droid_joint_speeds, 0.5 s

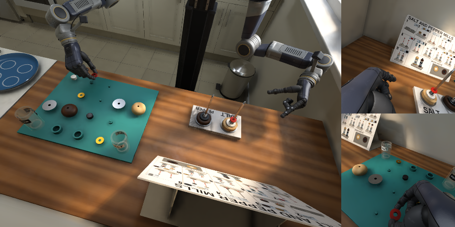R joints 87 51 -78 79 90 -71 -25, 450 -365 925, -12 45 -89, 97 25 0, 10, tips 16 29 124, 15 63 125, 6 44 69, -10 41 61, -22 40 55. L joints 79 15 -18 84 71 -93 -12, 403 389 951, 30 -81 -50, -94 -34 0, 72, tips 15 12 123, 15 -106 124, 6 -44 74, -10 -40 66, -22 -39 59. Torso joints 652. Base. Camera 928 48 1463, -57 -8 -82, -24 97 7

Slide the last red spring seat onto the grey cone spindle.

[0.00, -0.15, -0.24, 0.81, -0.74, 0.30, 1.27, 1.00, 0.000, 0.000, 0.000, 0.000, 0.000, 0.000, 0.000, 0.000, 0.000, 0.000, 0.000, 0.000, 0.000, 0.000, 0.000, 0.00, 0.00, 0.00, 0.00, 0.00, 0.00, 0.00, 0.25, 0.000, 0.000, 0.000, 0.000, 0.000, 0.000, 0.000, 0.000, 0.000, 0.000, 0.000, 0.000, 0.000, 0.000, 0.000, 0.000, 0.000, 0.000, 0.000]
